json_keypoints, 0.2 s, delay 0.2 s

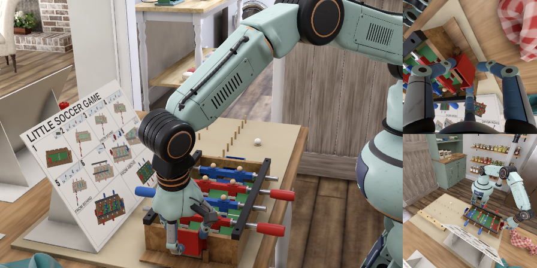R 443 415 99, -2 -24 -97, 88 46 -13, 51, tips 0 -38 147, 21 12 143, -34 20 147. Base. Camera 190 1185 661, 25 -89 -39, -97 -26 -2
{"arm": {"points": [445.1, 443.9, 215.3, 411.9, 398.9, 103.3, 474.5, 431.9, 94.2], "thumb": [0.0, -37.7, 146.5], "index": [20.9, 11.8, 143.3], "middle": [-33.9, 19.7, 146.6]}, "base": [0.0, 0.0, 0.000]}

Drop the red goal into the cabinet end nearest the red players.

{"arm": {"points": [445.5, 443.4, 204.4, 419.1, 402.0, 91.4, 468.3, 427.8, 84.3], "thumb": [0.0, -28.1, 144.3], "index": [20.7, 11.6, 143.2], "middle": [-23.9, 7.5, 143.5]}}
